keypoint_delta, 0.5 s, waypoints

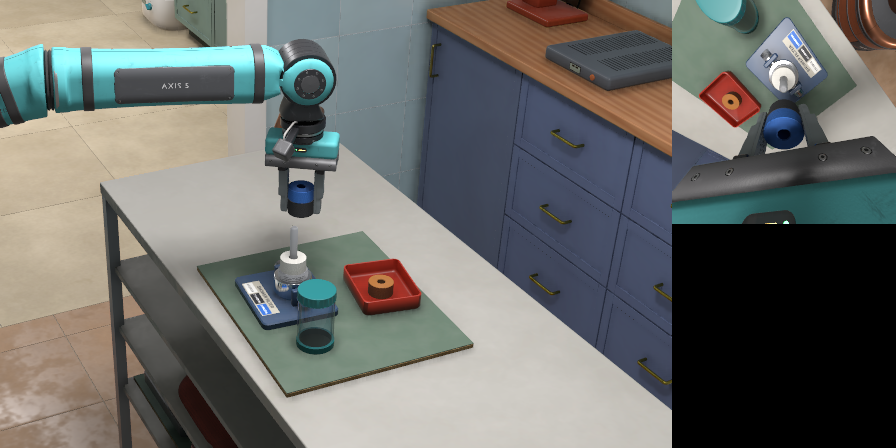R -21 853 1574, 0 100 0, -100 0 10, 41. Camera 1024, 2 49 87, 100 -4 0

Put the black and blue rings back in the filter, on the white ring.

R491503471496500507504500493
